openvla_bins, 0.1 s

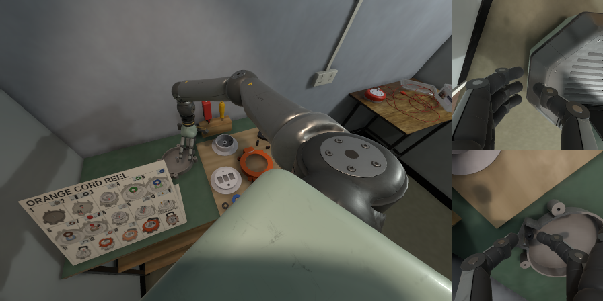R -182 -30 880, -4 67 74, -19 72 -67, 25, tips 0 -22 145, 23 101 131, 0 21 146, -23 103 129. L -248 864 723, 0 61 79, 69 -57 44, 13, tips 0 17 145, 23 -15 147, 0 -15 147, -23 -15 147. Base. Head -46 52. Camera 1538, 0 -62 -79

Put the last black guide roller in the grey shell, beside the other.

141 125 127 128 135 137 54 128 128 128 128 128 128 128 128 128 128 128 128 128 128 128 128 128 128 28 128 128 128 128 128 128 128 128 128 128 128 128 128 128 128 128 128
